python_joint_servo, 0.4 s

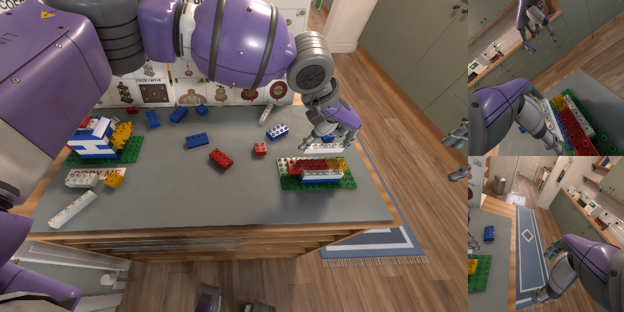R joints 105 84 -72 131 60 -79 66, 449 -327 161, 1 0 -100, 96 -30 1, 73, tips 15 3 124, 24 91 126, 7 91 125, -10 40 66. L joints 121 16 -103 95 88 -41 8, 480 -122 91, 1 0 -100, -30 95 -1, 64, tips 15 8 124, 15 -98 126, 6 -43 64, -10 -41 57. Torso joints 425. Base. Head 15 55. Camera 158 20 436, 55 15 -82, 26 -96 0
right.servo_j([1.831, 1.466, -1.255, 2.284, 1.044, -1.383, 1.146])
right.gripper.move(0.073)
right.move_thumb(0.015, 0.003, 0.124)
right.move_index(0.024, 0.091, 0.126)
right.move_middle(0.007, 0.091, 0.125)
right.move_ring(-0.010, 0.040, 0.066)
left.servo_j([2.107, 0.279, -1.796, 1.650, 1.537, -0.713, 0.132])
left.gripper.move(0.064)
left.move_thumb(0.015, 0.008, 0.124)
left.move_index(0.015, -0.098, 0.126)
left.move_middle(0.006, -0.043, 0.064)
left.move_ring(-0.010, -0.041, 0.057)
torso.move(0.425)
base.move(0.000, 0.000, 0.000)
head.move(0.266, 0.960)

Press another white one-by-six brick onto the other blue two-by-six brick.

right.servo_j([1.829, 1.465, -1.258, 2.284, 1.040, -1.382, 1.147])
left.servo_j([2.109, 0.287, -1.828, 1.671, 1.529, -0.687, 0.148])
left.gripper.move(0.049)
left.move_thumb(0.016, -0.023, 0.127)
left.move_index(0.016, -0.070, 0.128)
left.move_middle(0.006, -0.044, 0.063)
left.move_ring(-0.010, -0.042, 0.056)
torso.move(0.426)
